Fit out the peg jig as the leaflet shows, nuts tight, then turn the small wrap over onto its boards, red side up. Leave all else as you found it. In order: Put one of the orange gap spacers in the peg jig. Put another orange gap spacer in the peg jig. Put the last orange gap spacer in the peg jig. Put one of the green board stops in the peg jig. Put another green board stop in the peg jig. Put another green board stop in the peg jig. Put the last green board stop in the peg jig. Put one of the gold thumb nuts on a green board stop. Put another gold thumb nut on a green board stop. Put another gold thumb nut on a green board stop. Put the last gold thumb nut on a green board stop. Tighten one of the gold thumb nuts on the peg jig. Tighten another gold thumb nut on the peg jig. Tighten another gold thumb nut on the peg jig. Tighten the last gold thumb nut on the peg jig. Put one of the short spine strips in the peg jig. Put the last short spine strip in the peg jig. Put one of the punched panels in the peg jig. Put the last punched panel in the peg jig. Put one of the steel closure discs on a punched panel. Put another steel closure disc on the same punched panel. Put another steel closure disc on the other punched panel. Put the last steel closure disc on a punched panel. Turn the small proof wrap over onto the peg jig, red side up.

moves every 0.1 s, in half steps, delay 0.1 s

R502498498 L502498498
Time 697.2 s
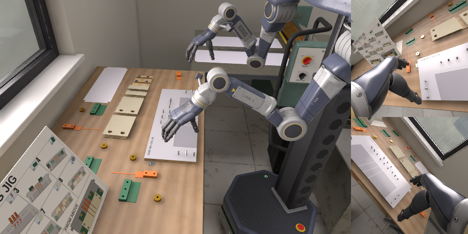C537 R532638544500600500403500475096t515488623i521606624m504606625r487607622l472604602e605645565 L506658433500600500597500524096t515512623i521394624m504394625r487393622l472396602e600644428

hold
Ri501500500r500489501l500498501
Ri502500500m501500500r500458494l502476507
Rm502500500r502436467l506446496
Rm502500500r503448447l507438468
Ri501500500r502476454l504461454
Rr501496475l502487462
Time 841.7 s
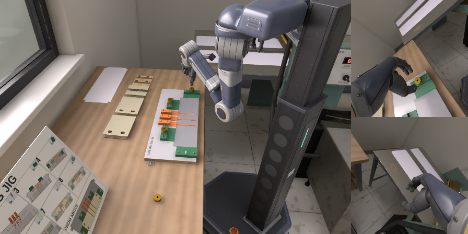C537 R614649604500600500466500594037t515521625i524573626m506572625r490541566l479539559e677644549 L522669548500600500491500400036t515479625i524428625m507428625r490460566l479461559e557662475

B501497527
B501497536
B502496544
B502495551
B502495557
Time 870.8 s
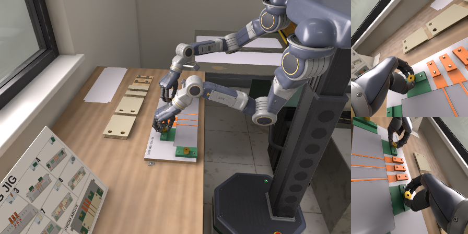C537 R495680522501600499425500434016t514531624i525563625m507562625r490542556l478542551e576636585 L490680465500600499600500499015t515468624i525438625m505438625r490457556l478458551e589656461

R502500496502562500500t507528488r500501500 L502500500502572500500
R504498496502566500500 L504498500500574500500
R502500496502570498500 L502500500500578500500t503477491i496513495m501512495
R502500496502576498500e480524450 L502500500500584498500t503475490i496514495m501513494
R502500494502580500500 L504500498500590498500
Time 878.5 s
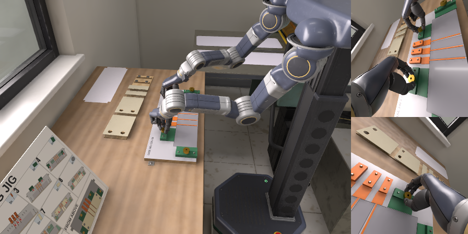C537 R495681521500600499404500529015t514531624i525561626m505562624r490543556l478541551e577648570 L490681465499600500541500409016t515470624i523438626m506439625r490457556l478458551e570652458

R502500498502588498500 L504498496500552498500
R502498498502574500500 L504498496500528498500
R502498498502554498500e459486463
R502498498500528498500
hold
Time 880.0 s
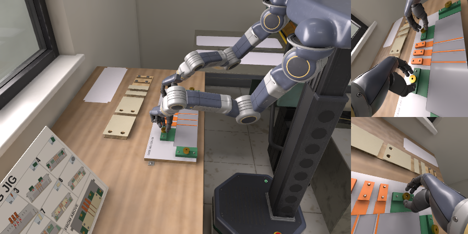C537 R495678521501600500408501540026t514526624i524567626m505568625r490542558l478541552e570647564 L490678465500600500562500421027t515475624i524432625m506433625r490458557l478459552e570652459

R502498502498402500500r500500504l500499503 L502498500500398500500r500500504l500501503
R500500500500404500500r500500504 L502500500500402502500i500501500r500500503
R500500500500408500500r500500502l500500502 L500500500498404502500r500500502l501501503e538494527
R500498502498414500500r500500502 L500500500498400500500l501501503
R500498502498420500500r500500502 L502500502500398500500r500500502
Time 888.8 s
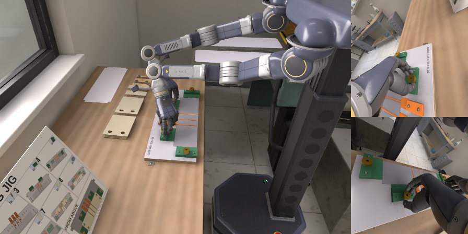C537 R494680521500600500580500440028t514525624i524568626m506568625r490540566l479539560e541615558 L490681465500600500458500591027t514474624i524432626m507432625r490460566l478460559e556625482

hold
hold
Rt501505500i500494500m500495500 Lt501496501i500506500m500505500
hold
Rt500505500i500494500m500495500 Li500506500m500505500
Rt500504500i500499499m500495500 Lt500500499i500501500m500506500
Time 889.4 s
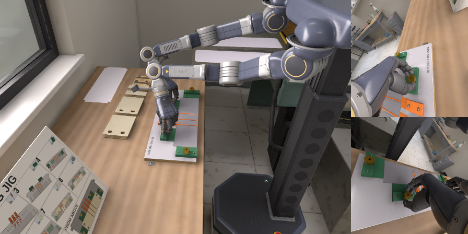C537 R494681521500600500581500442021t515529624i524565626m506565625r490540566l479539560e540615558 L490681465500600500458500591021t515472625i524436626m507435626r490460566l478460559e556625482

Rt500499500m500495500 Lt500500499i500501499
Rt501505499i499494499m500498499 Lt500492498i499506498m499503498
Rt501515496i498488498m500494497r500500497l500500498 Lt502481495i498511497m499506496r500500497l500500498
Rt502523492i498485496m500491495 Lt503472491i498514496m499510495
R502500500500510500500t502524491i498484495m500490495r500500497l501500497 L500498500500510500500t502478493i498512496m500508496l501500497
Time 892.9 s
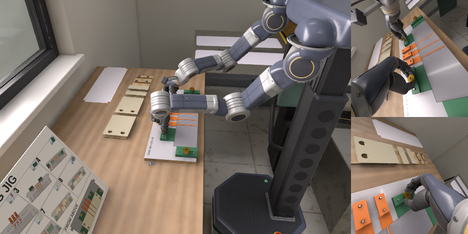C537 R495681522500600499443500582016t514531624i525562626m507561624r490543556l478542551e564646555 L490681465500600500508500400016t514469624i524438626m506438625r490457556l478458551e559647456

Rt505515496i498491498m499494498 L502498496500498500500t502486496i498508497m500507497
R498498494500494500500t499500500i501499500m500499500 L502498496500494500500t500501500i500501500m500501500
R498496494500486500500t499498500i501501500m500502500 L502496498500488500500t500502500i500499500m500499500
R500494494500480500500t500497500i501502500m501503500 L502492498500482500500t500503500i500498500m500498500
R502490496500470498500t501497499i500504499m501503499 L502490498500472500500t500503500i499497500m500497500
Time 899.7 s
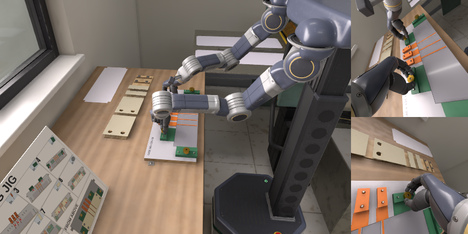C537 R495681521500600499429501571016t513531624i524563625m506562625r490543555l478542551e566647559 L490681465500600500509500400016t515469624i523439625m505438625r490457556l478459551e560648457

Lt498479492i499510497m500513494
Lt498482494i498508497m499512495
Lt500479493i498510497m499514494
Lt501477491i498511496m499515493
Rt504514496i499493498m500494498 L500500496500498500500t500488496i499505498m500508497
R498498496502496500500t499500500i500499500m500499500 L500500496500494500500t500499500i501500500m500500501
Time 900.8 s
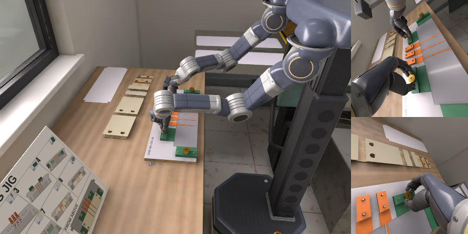C537 R494680521500600499431501573023t513529624i524566625m505567626r490543555l478542551e565646558 L490680465500600500523500403023t513472624i524435625m507433626r490457556l478458551e562649458

R504492502500418498500t501498500i500499500r500498504l500499503e543502558 L504490500500412500500
R504494502500404498500m501500500e549494564 L504492502500398500500t501500500i500499500r500501502l500501501
R504496502500400500500t502499500i500501500r500498507l501498506 L504496502498396500500t501500500r500502506l501502505
R502498502498404500500i500501500r500500504l501499504e527472564 L502500500498398500500i499499500r500502504l500502503e565510511
R500500502498406500500r500500504l500500503 L500500500500402502500r500503505l501502505
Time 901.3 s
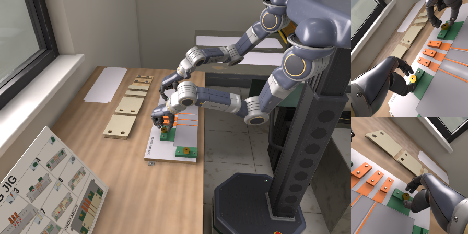C537 R495678521501600500400501502026t514526624i524567625m506568625r490541560l478540554e576645573 L490678465501600500587499451026t514474624i524433625m507432625r490458558l478459552e581655461

R500500502500412500500r500500502l500500502 L500500500500402502500r500502504l500500503
R500498500498418500500r500500502 L502500500500400500500t501500501l500500503e514474555
R500498500498422500500r500500502l501499502 L502500502498398500500r500500502l500500502
R500498502498422500500 L502500502498396498500t501500500r500500502
R500500500500420500500r500499501 L500498500498392498500
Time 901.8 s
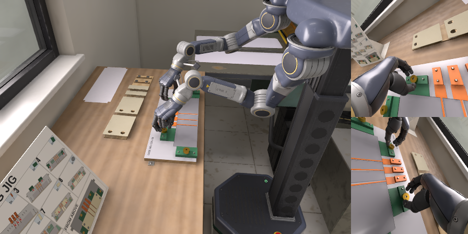C537 R495678521501600501431501428027t515526624i524568625m506568625r490541564l479539558e574634586 L490678465500600500590500544027t515474625i523433625m507432625r490461564l478460558e589651472

R498498498500416500500r500499501 L500498500498392500500r500499501l501500501
R500498498500410500500 L500498500498392500500r500499501
R500498498500404500500e421458455 L500498498500390498500
R500498496500400500500 L500500496500402500500
R500496496500400500500 L500504496500422500500
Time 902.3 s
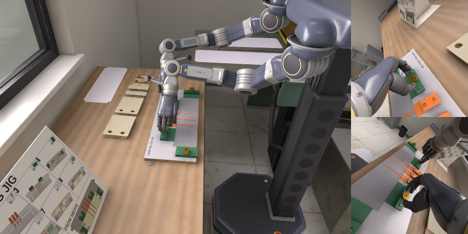C537 R495678522501600501508501400027t515526624i524568625m506568625r490540566l479539559e558625579 L490678465500600500507500600027t515474624i523433625m507432625r490460566l479460559e571633485

R502500496500410500500 L502510496500442500500
R502506496500424500500 L502512498500462500500
R504512498500442500500e461472439 L502510500500480500500
R504512500500462500500 L502504498502492500500
R502510500502480500500
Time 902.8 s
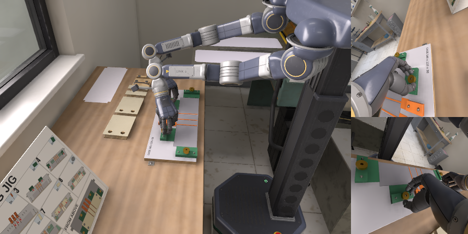C537 R494679521500600500576500435027t515526624i524568625m506568625r490540566l479539559e541615561 L490681465500600499459501591027t515474624i523433625m507432625r490460566l479460559e556625482

hold
hold
R504498500500500500500
hold
hold
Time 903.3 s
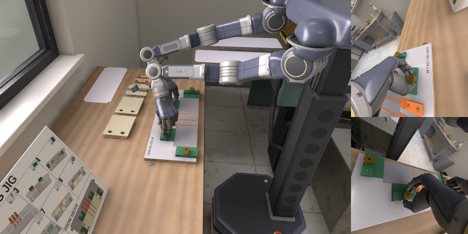C537 R494681521500600501581500442027t515526624i524568625m506568625r490540566l479539559e540614557 L490681465500600500458500591027t515474624i523433625m507432625r490460566l479460559e556625482

hold
Rt500504500i500496500m500496500 Lt500497500i500503500m500505500
Rm500495500 Lt500496500i500504500
Rt500504500i500496500m500495500 Li500504500m500506500
Rt500499500i500501500m500495500 Lt500501500i500504500m500501499
Rt501509498i499496499m500496498r500500499 Lt500499500i501500500m500502499
Rt502520494i498490497m500492496r500500497l500500498 Lt501489497i499504498m499506497r500500499l500500499
Rt502521493m499492496l501500497 Lt502479493i499508497m499511496r500500497l500500497
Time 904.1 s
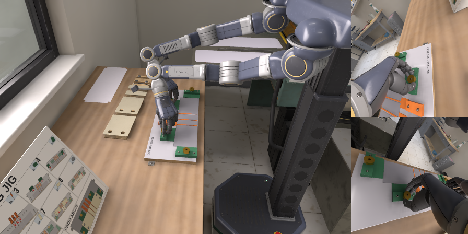C537 R494681521500600501581500442021t515528624i524565625m506563626r490540566l479539559e540614557 L490681465500600500458500591022t515473624i524437625m507436625r490460566l479460559e556625482

Rr500500497 Li498509497
R502498498500502502500i499490497m499490496r500500497l501501497 L504498498500502500500r500500497
R502498498500518502500t502519494i499489497r500500497 L504498498500518500500t502483495r500500497l501500498e511504507
R504498498500536500500t502520494r500500497l500500498 L504498498500536500500l501499498
R504498498500554500500t502520493r500500497l500500498 L504498498500554500500r500500497l500499498
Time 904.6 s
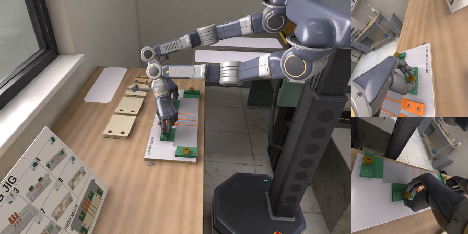C537 R494681521500600501578501437017t515531624i524564625m505562625r490540561l479540555e541615559 L490681465500600500464500593017t516470624i523437625m506438625r490460562l479460556e558625483

R504498498500570500500t503521492l500500498 L502498500500570500500t499482494m500508497r500500497l500500498
R504498498500580500500t503522492i498489496r500501497l500501498e557536567 L504498500500582500500e575552496
R502500498500584500500t504522492m500491496 L504500498500590500500r500499497l500499498
R502498496500584500500t504523492i497488496m500490496l500501499 L504500498500590500500t499482494i499510497m500509496l500499498
R504498496500582502500t505526490i497487496m500489495r499501499l500501499e565532545 L504500498500588500500t499479493i499511497m500511496
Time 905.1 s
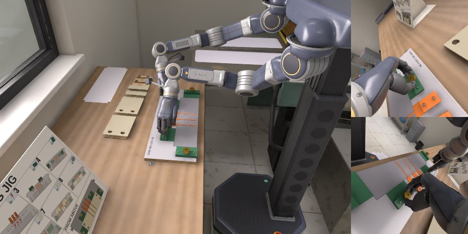C537 R494681522501600501522501402016t514531624i525563625m505561625r490541557l479540552e555624576 L490681465501600500532500595017t517469624i523437625m506438625r491460558l479460553e577639483

R502498496500576502500 L502500498500586500500t499477491i498512496m500512495r499499499l500499499
R502498496500570500500r500502499l500501499 L502500496502582500500t499476490i498513495m500513494e538538457
R502498494500566500500 L502500496502580500500r499498499
R502498494500562500500 L502500496500578500500t499476491
R502498494500560500500t506527489 L502498496500574500500
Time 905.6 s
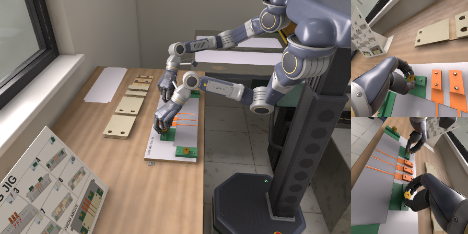C537 R495681522501600500452501412016t513531624i524562625m505561625r490542556l478542551e571631585 L490681465500600499591500542016t516469623i524438625m506438625r490458556l478458551e590651471

R502498494500558500500 L502498496502572500500
R502498494500556500500e517518493 L502500496502572500500
R502498494500556500500 L502500496502572500500
R500498494502560500500 L502498496502572498500e460498493
R500498494502566500500t508527489 L502498496502574498500
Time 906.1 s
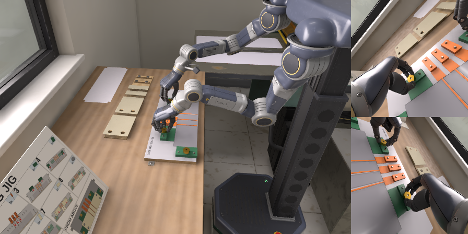C537 R495681522501600499413500451015t512531624i524562625m505561625r490543556l478542551e578637584 L490681465499600499596500473016t516469624i524438624m506438625r490457556l478458551e587656460

R500498494502572500500 L502500496502578498500
R500498494502576500500 L502500496502584498500
R500498494502580500500e469520443 L500500496502592498500e416470497
R500498494502586498500 L500498496502592500500
R498498494502592498500e441502435 L500498496502576500500
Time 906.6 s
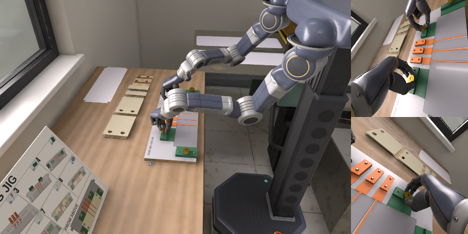C537 R495681522500600499402500519015t513531624i524562625m505561625r490543556l478542551e576647571 L490681465500600499548499412016t515469624i524439624m506437625r490457556l478458551e570652459

R498498494502592500500 L500498496500552500500
R498498494502576500500t509527489i497487495 L500498496500526500500
R500498496502554500500 L500498496500508500500t501479492i497510497m500511495
R500498496502528498500 Lt501477491m500512495
R498498496502508498500 Lt501475490i497512496m500513494
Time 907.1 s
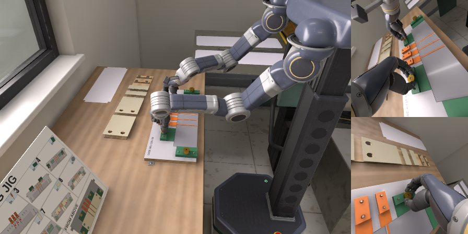C537 R495681521499600498440501580015t514532624i524562625m505562625r490543556l478542551e565647556 L490681465500600500508500400016t515469624i524438624m506437625r490457556l478458551e559648456

R498498496 Lt501476491
hold
Rt505520493i498489496m500491496 Lt501482494i498510497m499511496
R498498496502496500500t501507498i499496499m500497499 L502498498500496500500t500494498i499503499m500504499
R498498496502490500500t500499500i500501500m500501500e497494508 L502498498500490500500t500501500i500499500m500499500
R498494496500484498500t500498500i500502500m500502500 L500496496500484500500t500502500i500498500m500498500
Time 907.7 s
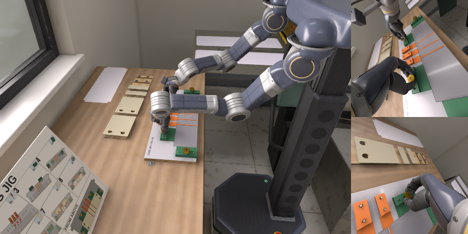C537 R495681521500600499443501582016t515531624i524563625m504562625r490543556l478542551e564646555 L490681465500600500509500400017t515469624i524437625m506437626r490457556l478458551e559648456

R500490496500476498500t501497500i500503500m500503500 L500492498500478500500t500503500i500497500m500497500
R502488498502462500500t501497500i500504500m500502500 L502488498500464500500i500498500
R504488500502448500500i500502500m500501499 L504486498500448500500e539514517
R504490500500428498500t500498500r500500501l500500501e536500553 L504488500500424500500e560520521
R504492502500410498500m501501500r500500503l500498504e543494564 L504492502500404500500t500501500m500499499r500501502l500501502e581526517
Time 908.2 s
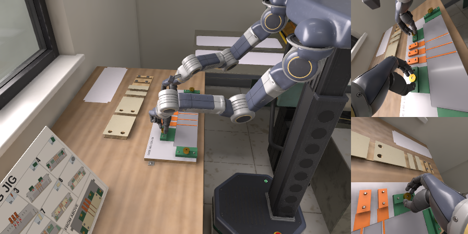C537 R494679521500600499421500561024t515527624i524567625m504566625r490543556l478542551e568647561 L490679464500600500538500408024t515472624i524433625m506433626r490457556l478458551e566650459

R504494502500402500500i500501500r500499503l500499503e545488568 L504496502500396500500r500501504e584524509
R502498502500402500500m502501500r500498507l501498505 L502498502500398500500t500501501r500503505l501502505
R500500502500404500500m501501500r500499504l500500503e519464562 L500498500498400502500t500501501r500501506l500501503
R500500500498408500500r499500504l500500503 L500498500498402500500i500499500r500500504l501502504
R500500502498414500500r500500502l500500502 L502500500500402500500r500499503l501502503e522480548
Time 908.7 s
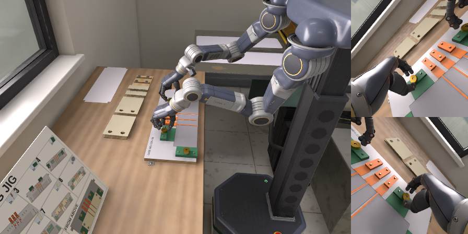C537 R495678521501600500403501475026t515526624i524568625m506568625r491541562l478540556e577642579 L490678465500600500598500478026t515474624i524433625m506432625r490460561l478460555e586655462

R500500502500420500500r500500502 L502502502500400500500r500500502l501501503
R500498502500422500500 L502500502498396500500r500500502
R500498500498422500500r500500502l501500501 L502498500498392500500
R500500500498418500500r500499501 L500498500498392498500r500500501l500500501
R500498498500412500500r500499501 L500498500498392498500
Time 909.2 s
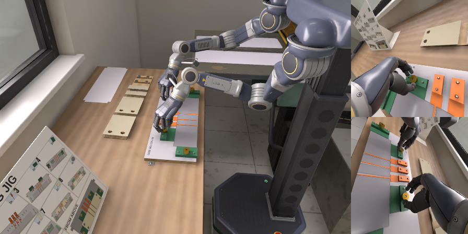C537 R495678521501600501449501414027t515526624i524568625m506568625r490541565l478540558e571631586 L490678465500600500572500569027t515474625i524432625m506432625r490459565l479461559e586646477

R500498498500406500500l500499501 L498498498498392500500
R500498496500402500500e418456449 L498498498500394500500
R500498496500402500500 L500502498500410500500
R502498498500404500500 L502506496500430500500
R502502498500416500500 L502512496500454500500
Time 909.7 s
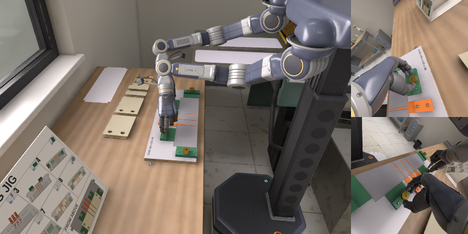C537 R494678521500600501536501407027t515526624i524568625m506568625r490540566l479539560e551621574 L490679465500600500483500598027t515474625i524432625m506432625r490460566l479461560e564629485

R502508496500432500500e454468428 L502512498500472500500
R504512498502454500500e468478445 L504508498502486498500
R502512500502472502500e481490460
R502508500500486502500e490496477
R504502500500496500500
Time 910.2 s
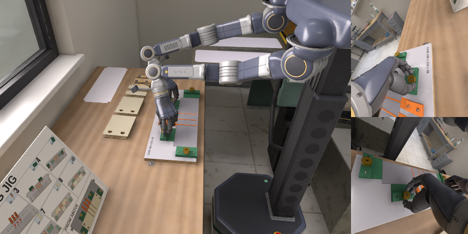C537 R494680521500600500580500441027t515526624i524568625m506568625r490540566l479539560e540614558 L490681465501600500458500591027t515474625i524433625m506432625r490460566l479461560e556624482

hold
R502498498
hold
Rt500502500i500497500m500496500 Lt500495500i500503501m500503501
Rt500503500i500496500 Lt500494500i500504501m500504501
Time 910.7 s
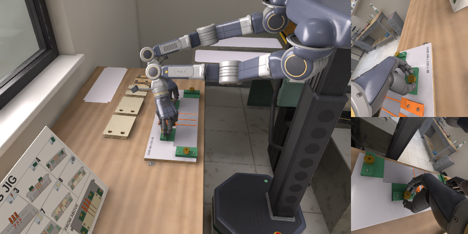C537 R494681521500600500582500442027t515526624i524568625m506568625r490540566l479539560e540614557 L490681465501600500458500591027t515474625i524433625m506432625r490460566l479461560e556624482

Ri500496500m500496500 Li500505500m500505500
Rt500503500i500501500m500496500 L502498498t501500499i500507499m500506499
Rm500495500 Li500507499m500506499
Rt500503499i499497499m500498499 Lt501490498i499504499m500503499
Rt501516495i498490497m500493496r500500498l500501498 Lt502475493i498508497m499508496r500500498l500499498
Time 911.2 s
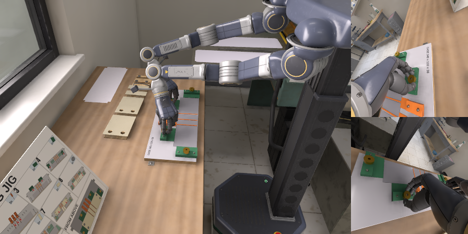C537 R494681521500600500581500442021t515529624i524567625m506563626r490540566l479539560e540614557 L490681465501600500458500591020t515473624i525439626m506438626r490460566l479461560e556624482

Rt502522493i498487497m500490495r500500497l501500497 Lt504464486i497513494m499512493r500500497l501500497
R504498498500502500500t502521493l501501497 L502498498500502502500t504464484i497516493m499515492l501499497
R504498498500518500500i499488497m499490496r500500497l501501497 L502498498500518502500t504465485i497517494r500500497l501499497
R504498500500536500500t503520493r500500497 L504498498500536500500t503469488i498515495m500514494r500500497e531516511
R504498500500554500500l500500498 L504498498500554500500t501476491i498512496m500512495l500500498
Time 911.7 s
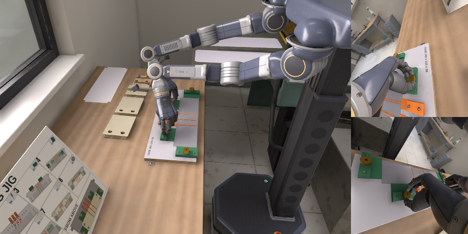C537 R494681521500600500575500434016t514531623i524564625m506561624r490540562l479540556e541615559 L489681465500600500468500595016t516469624i524439625m506437625r490459562l479460556e558626483

R504500500500566500500t504524491i497487496m500491496r500500497l500500498 L504498498500566500500r500500497l500500498
R504498498500560500500t505527489i497485495m500490496l500500498 L504498498498558500500l500500498
R506498498500548500500t506529487i497484494m500489495r500501497l500501498e535518541 L504498498498546500500t501474490r500499497l500499498
R506500498500552500500t507531487i497482494m500487495l500501498 L504498496500554500500t501471488i498514495m499514494l500499498e547532494
R506500497502564500500i497481494 L504498496500566500500t501468486i497516494m499515493r500499498
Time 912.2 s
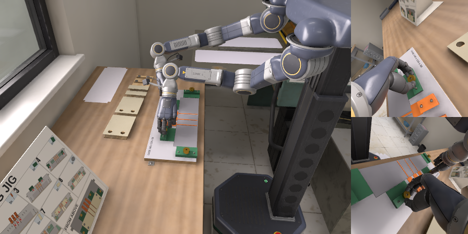C537 R494681522500600500531500405014t513533623i524564625m505560624r491541558l479541553e551621573 L490681465501600500520500598016t516469624i524438625m507437625r490459558l479460553e572635484

R506498497502572500500r499501498 L504498496500570502500t501471488i498514495m499514494r500499498
R506500497500572500500 L504498496500572500500t501468486i497516494m499515493l500499499
R508500497500572500500e556524531 L504498496500572500500t501467485m499516492r500499499
R508500495502572500500e550518526 L504498496502572500500r499499499
R506500495500572500500t509531486i496482492m500489494r500502499l500501499e543518518 L504498494502572500500
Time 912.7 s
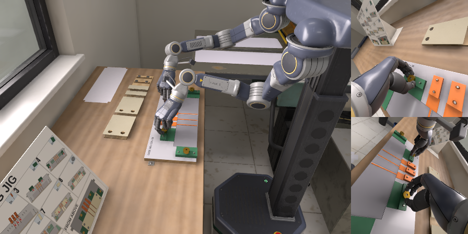C537 R494681522500600501458501409013t512533623i525563626m505558624r490542556l478541551e569630585 L490681465500600500582500557016t516468624i524438626m506437625r490458556l478458551e588649474

R507500493500572500500 L502498494500572500500i497517493
R507500491500572500500 L502498496500572500500
R507500491500572500500 L502498494502572500500
R507500489500572498500t511531486m500490495 L502498494502572500500e484512471
R505498488500570500500 L502498496502570500500t497468486m500515493
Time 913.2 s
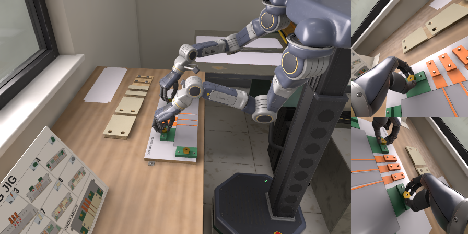C537 R494681522501600500413500451013t512532623i525563625m505558624r490543556l478542551e577636585 L490681465500600499600500499016t519468624i524437626m506438625r489457556l478458551e590655464

R505498488500560500500 L502498498502562500500
R503498488500548500500 L502498498502550500500t493468486i497520493
R503498488500526500500 L502498500502528500500
Rt513532486i495482493
hold
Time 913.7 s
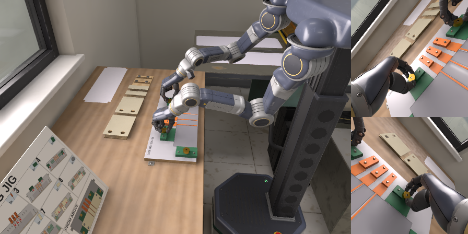C537 R495681522501600500400501492013t511532623i525562625m505558624r490543556l478542551e578644577 L490681464499600499591500458015t517468624i525436626m506439625r489457556l478458551e585656460

Lt496469486i496521492m500513494
R501498488500504500500t514532485 L502498502502506498500
R501498488500524500500 L502498502502526498500
R501498488498542500500 L502498502500544498500
R501498488498548502500e479510466 L502498502500550498500
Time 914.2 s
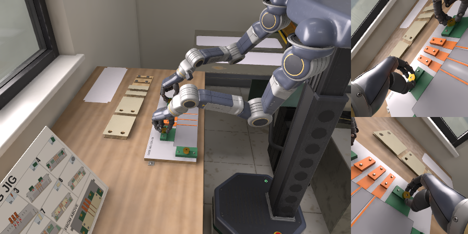C537 R495681522501600500400501510014t512532623i524563625m505558624r490543556l478542551e577646573 L490681464499600499582500443014t517467624i527437626m505440625r489457556l478458551e581655459

R501498488500544502500t515532485 L504498502502546500500
R499498488500526500500 L504498502502530500500t495469486i494520492m501512494
L504498502502512498500
hold
hold
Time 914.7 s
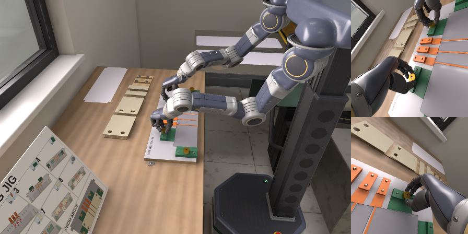C537 R495681522501600500405501530014t511532623i524563625m505558624r490543556l478542551e574646569 L490681464499600499568500427015t518468624i525435626m505441625r489457556l478458551e576654459

Rt509517495i498490497m500495498 Lt496484494i498512496m501506497
Rt500501500i500499500m500499500 Lt501500500i500501500m500501500
Rt500499500i500502500m500502500 Lt500502500i500499500m500498500
Rt501498500i500503500m500503500 Lt499503500i500497500m500497500
R503500490t502497500i500505500m500504500 Lt498503500i500496500m500496500
Rt504493500i500508500m500509500r500499502l500499501 Lt498507500i499493500m500492500r500501502l500501501
Rt506492500m501512500r500496503l501497503 L504500500t498508500i499494499m501489500r501503503l501503503
